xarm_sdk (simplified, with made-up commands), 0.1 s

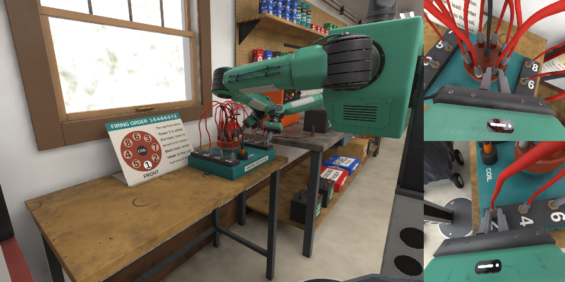R 542 -211 101, 0 70 -72, 100 1 1, 14. L 636 -93 165, 69 19 -70, 27 -96 1, 14. Base. Camera -87 905 446, 66 -71 -26, -74 -67 -3
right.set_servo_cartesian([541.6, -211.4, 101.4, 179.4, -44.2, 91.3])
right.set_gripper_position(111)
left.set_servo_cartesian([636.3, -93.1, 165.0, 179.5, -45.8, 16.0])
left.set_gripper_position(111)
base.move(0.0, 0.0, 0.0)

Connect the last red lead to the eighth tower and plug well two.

right.set_servo_cartesian([541.7, -211.1, 100.2, 179.3, -44.1, 91.3])
right.set_gripper_position(0)
left.set_servo_cartesian([636.6, -93.1, 163.4, 179.6, -45.7, 15.9])
left.set_gripper_position(2)
